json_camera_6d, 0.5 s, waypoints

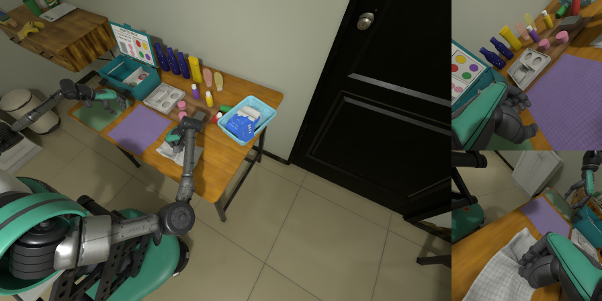R -213 -9 940, 8 51 85, -94 -25 24, 0, tips 16 36 124, 22 50 125, 4 47 126, -12 47 122, -28 49 109. L -520 -198 1013, 6 51 86, -72 62 -31, 34, tips 15 -22 125, 21 -71 125, 4 -71 125, -12 -71 122, -28 -73 109. Base. Camera 1528, -7 -51 -86
{"right": {"position": [-0.213, -0.009, 0.940], "rotation": [-0.332, 0.822, -0.462, -0.940, -0.247, 0.237], "gripper": 0.000, "thumb": [0.016, 0.036, 0.124], "index": [0.022, 0.050, 0.125], "middle": [0.004, 0.047, 0.126], "ring": [-0.012, 0.047, 0.122], "little": [-0.028, 0.049, 0.109]}, "left": {"position": [-0.520, -0.198, 1.013], "rotation": [0.688, 0.602, -0.405, -0.723, 0.617, -0.311], "gripper": 0.034, "thumb": [0.015, -0.022, 0.125], "index": [0.021, -0.071, 0.125], "middle": [0.004, -0.071, 0.125], "ring": [-0.012, -0.071, 0.122], "little": [-0.028, -0.073, 0.109]}, "base": [0.000, 0.000, 0.000]}

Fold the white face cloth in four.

{"right": {"position": [-0.215, -0.039, 0.894], "rotation": [-0.333, 0.822, -0.463, -0.940, -0.247, 0.237], "gripper": 0.000, "thumb": [0.019, 0.069, 0.107], "index": [0.019, 0.030, 0.115], "middle": [0.005, 0.037, 0.120], "ring": [-0.012, 0.047, 0.122], "little": [-0.028, 0.049, 0.109]}, "left": {"position": [-0.520, -0.198, 1.013], "rotation": [0.688, 0.602, -0.405, -0.723, 0.617, -0.311], "gripper": 0.034, "thumb": [0.015, -0.022, 0.125], "index": [0.021, -0.071, 0.125], "middle": [0.004, -0.072, 0.125], "ring": [-0.012, -0.071, 0.122], "little": [-0.028, -0.073, 0.109]}, "base": [0.000, 0.000, 0.000]}
